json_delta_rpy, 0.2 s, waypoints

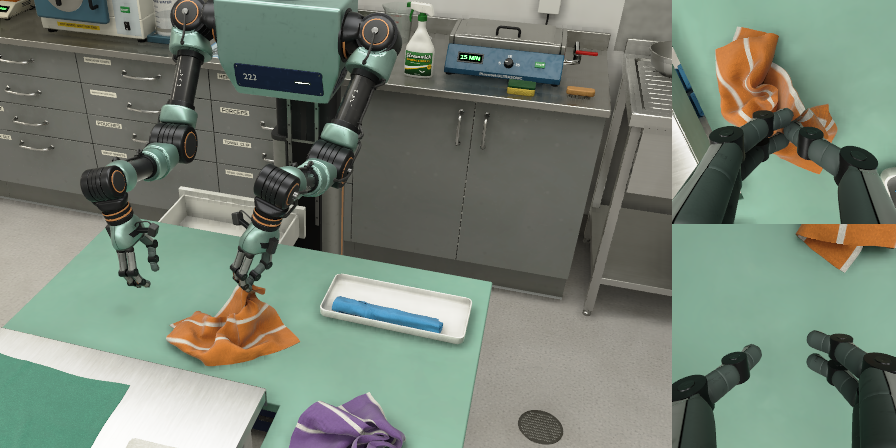R 586 -154 920, -5 26 -96, 100 0 -5, 40, tips 0 -29 146, 12 28 146, -12 28 147. L 614 97 971, 14 -27 -95, -86 43 -25, 0, tips 0 8 144, 12 0 146, -12 -2 145. Base. Camera 1689 589 1884, -81 -23 -55, -28 96 1

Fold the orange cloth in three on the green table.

{"right": {"position": {"x": -0.1, "y": -0.4, "z": 0.0}, "thumb": {"thumb_x": 0.0, "thumb_y": -0.5, "thumb_z": -0.2}, "index": {"index_x": 0.0, "index_y": 0.1, "index_z": -0.1}, "middle": {"middle_x": 0.0, "middle_y": 0.2, "middle_z": -0.1}}, "left": {"position": {"x": 0.1, "y": -1.3, "z": 4.9}, "rotation": {"roll": 0.0, "pitch": -0.9, "yaw": -5.0}, "thumb": {"thumb_x": 0.0, "thumb_y": -21.8, "thumb_z": -12.6}, "index": {"index_x": 0.0, "index_y": 18.9, "index_z": -11.0}, "middle": {"middle_x": 0.0, "middle_y": 16.2, "middle_z": -9.1}}, "base": {"forward": -0.1, "left": -0.1, "turn_left": 0.0}}
